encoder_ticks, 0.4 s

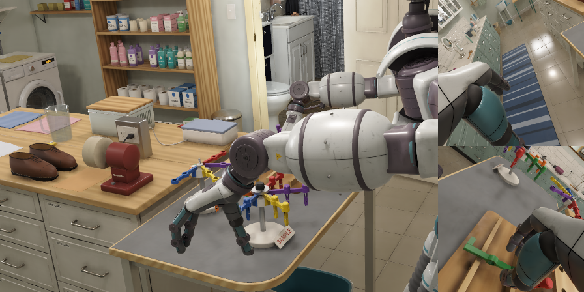R joints 13 63 -7 91 98 -75 -79, 523 -525 86, 5 -2 -100, 24 97 -1, 37, tips 22 27 153, 29 84 155, 5 85 155. L joints 84 113 -80 123 84 -46 15, 424 600 335, 0 0 -100, -100 0 0, 119, tips 21 14 152, 30 -130 154, 6 -130 154. Torso joints 554. Base. Camera 2 1582 952, 35 -87 -35, -94 -33 -9
2198,2767,1967,3082,3165,1197,1147,37,22,27,153,29,84,155,5,85,155,3002,3333,1136,3448,2999,1524,2214,119,21,14,152,30,-130,154,6,-130,154,554,0,0,2048

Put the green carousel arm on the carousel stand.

2217,2758,1960,3060,3177,1173,1111,18,23,43,150,29,75,153,6,79,153,3002,3332,1136,3448,2999,1524,2214,119,21,14,152,30,-130,154,6,-130,154,554,0,0,2048
